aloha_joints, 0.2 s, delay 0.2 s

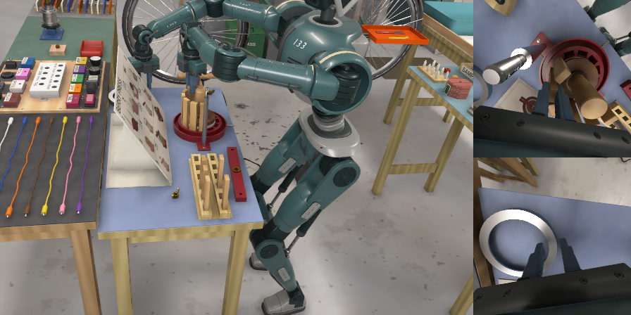R joints 93 42 -114 66 -79 71 -88, 564 -340 45, 0 0 -100, -95 -32 0, 28. L joints 94 -13 -96 69 96 -85 -69, 408 -154 132, 0 0 -100, -48 88 0, 11. Torso joints 388. Base. Camera 598 1235 872, -22 -78 -59, -98 20 9
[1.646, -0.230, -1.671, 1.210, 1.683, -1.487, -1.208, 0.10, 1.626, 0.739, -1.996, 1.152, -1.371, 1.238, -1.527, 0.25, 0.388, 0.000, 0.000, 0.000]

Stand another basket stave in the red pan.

[1.636, -0.231, -1.676, 1.208, 1.675, -1.482, -1.208, 0.00, 1.626, 0.739, -1.996, 1.152, -1.371, 1.238, -1.527, 0.25, 0.387, 0.000, 0.000, 0.000]
